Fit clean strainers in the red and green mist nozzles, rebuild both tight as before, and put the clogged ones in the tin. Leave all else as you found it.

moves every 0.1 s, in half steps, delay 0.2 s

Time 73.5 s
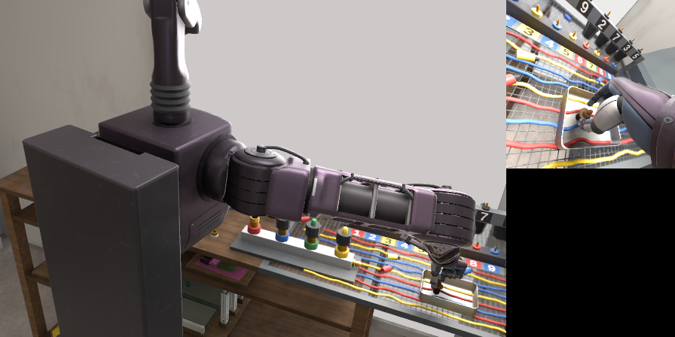C526 R623678471500600500575500566016t513520605i513560606m505536559r492535554l482533549e582594407

R476418524m500500502
R458426546
R441444568r500500501
R431462581e505484549
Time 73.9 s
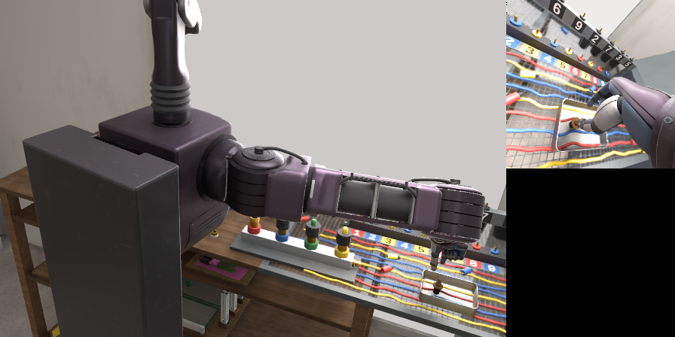C526 R617663477500600500575500566016t513520605i513560606m505536562r492534555l482533550e582588404

R427474585e503486565
R424480586
R422486586
R422490586
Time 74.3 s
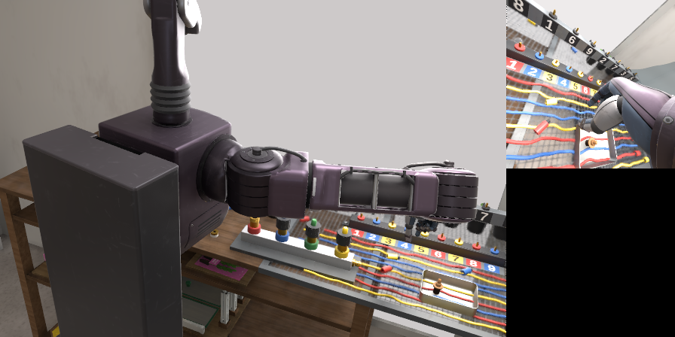C526 R605658493500600500576500566016t513520605i513560606m505536562r492534556l482533550e583586415

R424494586e487498585
R427498583
R430502580
R443508564
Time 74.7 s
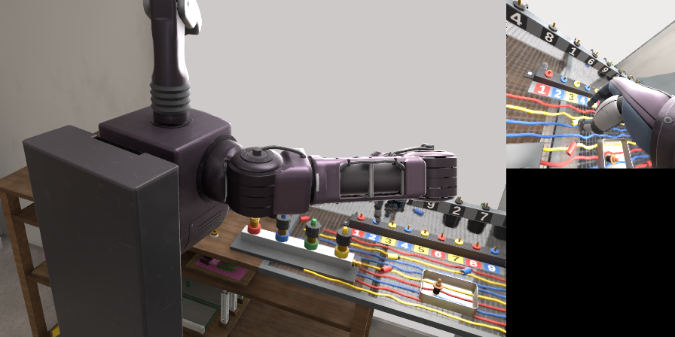C526 R590657511500600500575500566016t513520605i513560606m505536562r492534556l482533550e580586433

R458510546
R475508523
hold
R497498500
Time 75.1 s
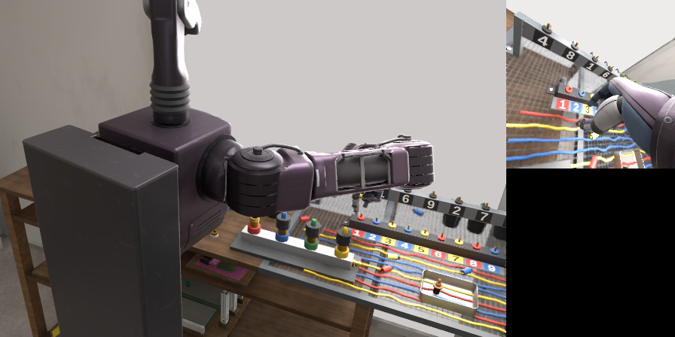C526 R581659521500600500576500566016t513520605i513560606m505536562r492534556l482533550e576588444

hold
hold
B501502503
B502509512
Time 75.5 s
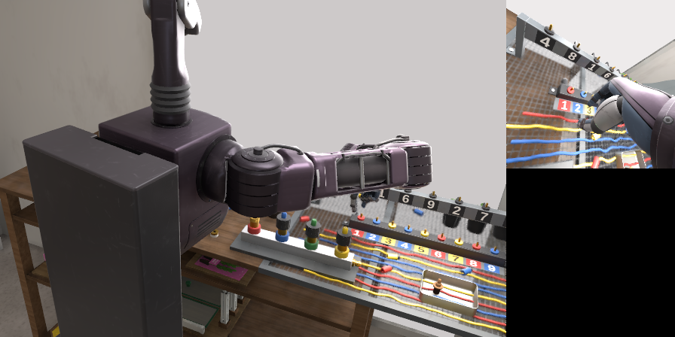C526 R581659521500600500575500566016t513520605i513560606m505536562r492534556l482533550e576588444

B504519525
B506529538
B509539550
B510546560
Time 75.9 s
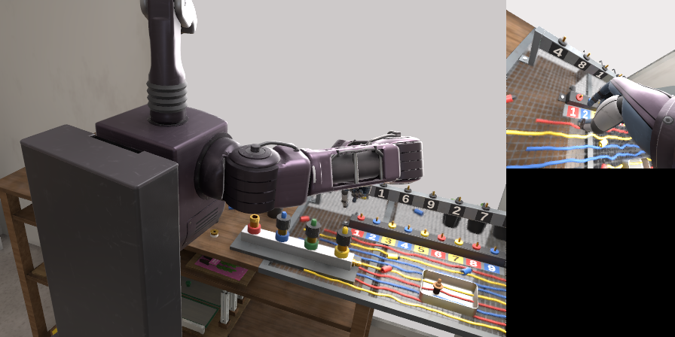C526 R570659533500600500571500570016t513520605i513560606m505536562r492534556l482533550e569588457

B510552568
B510556574
B511559577
B511560578
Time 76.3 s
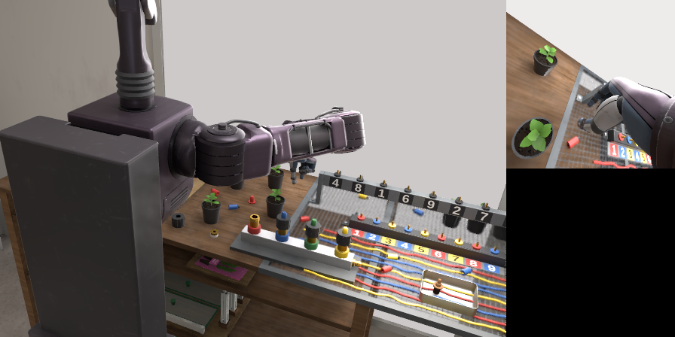C526 R529659567500600500556500583016t513520605i513560606m505536562r492534556l482533550e544588491

B511559577
B510555572
B510550567
B509544558
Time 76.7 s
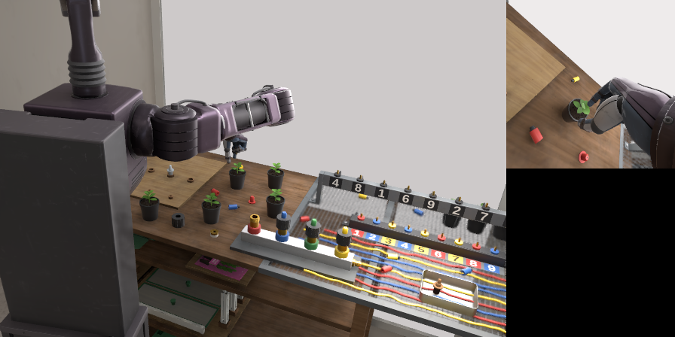C526 R476659595500600500536500593016t513520605i513560606m505536562r492534556l482533550e508588524

B507535547
B506527535
B504517522
B502507510
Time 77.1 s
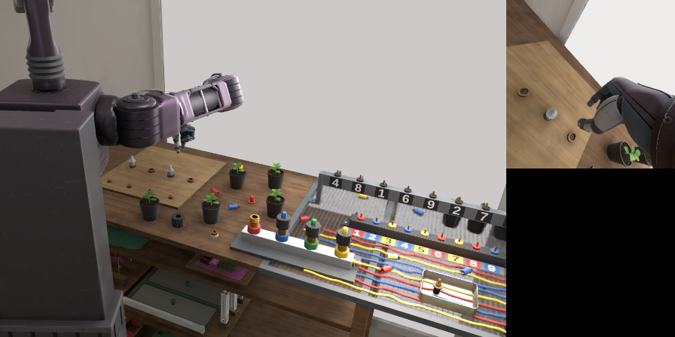C526 R436658606500600500522500598016t513520605i513560606m505536562r492534556l482533550e481588540

hold
hold
hold
hold
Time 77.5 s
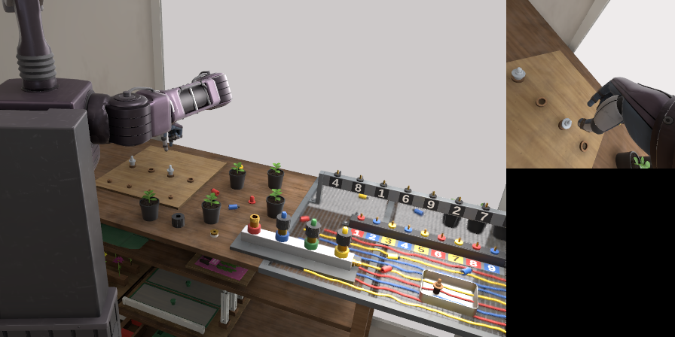C526 R435659607500600500521500598016t513520605i513560606m505536562r492534556l482533550e478588542

hold
hold
hold
hold
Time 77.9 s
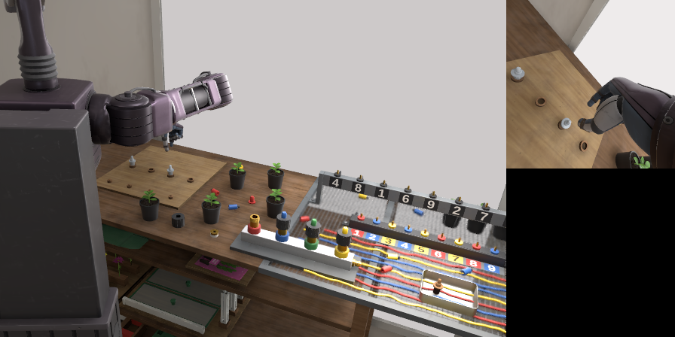C526 R434659607500600500521500598016t513520605i513560606m505536562r492534556l482533550e477588542

hold
hold
R499524496
R501550493
R501560493
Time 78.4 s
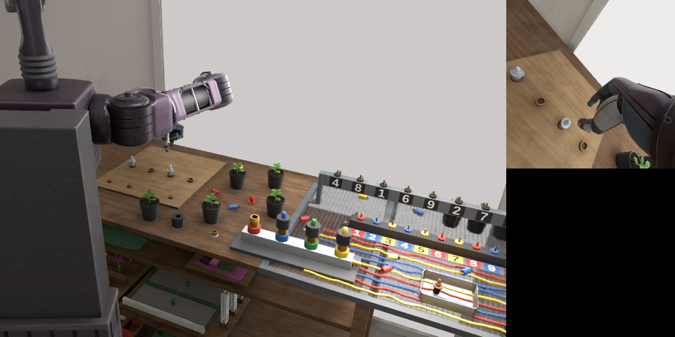C526 R435659607500600500521500598016t513520605i513560606m505536562r492534556l482533550e477589542

R500550494
R497528497
hold
hold
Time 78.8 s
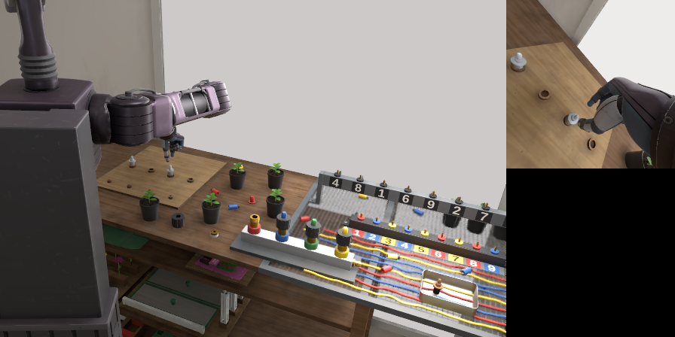C526 R435670606500600500521500598016t513520605i513560606m505536562r492534556l482533550e476596542

R500498497
hold
hold
hold
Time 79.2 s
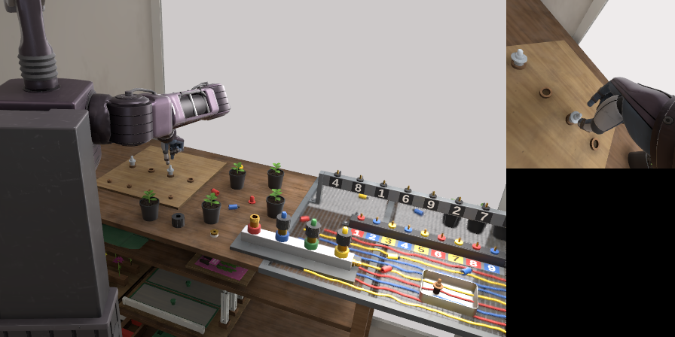C526 R435671606500600500521500598016t513520605i513560606m505536562r492534556l482533550e476596542

R499518499
R499536499
R497540497e484522504
R497532497e489514503
R497520497
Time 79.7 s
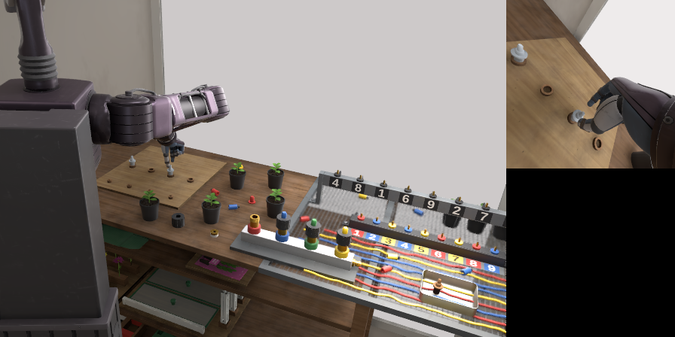C526 R435675606500600500521500598016t513520605i513560606m505536562r492534556l482533550e474599543

hold
hold
hold
hold
